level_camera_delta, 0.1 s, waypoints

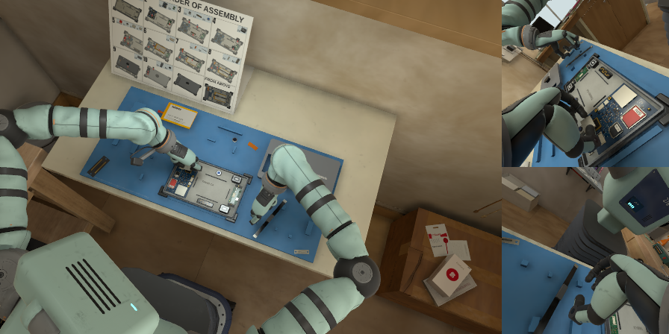R 67 954 240, 9 100 -1, -71 5 -70, 15, tips 14 20 90, 14 59 92, 5 36 62. L -145 967 374, 0 100 0, -96 0 28, 8, tips 14 -24 91, 15 -52 92, 6 -37 55. Base. Camera 996, 3 93 36, 100 -3 0

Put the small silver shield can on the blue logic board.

R501500499500501500501t500500500i500500500m500501500 L500503498500505500492t501497499i501503498m500500501 B499500500
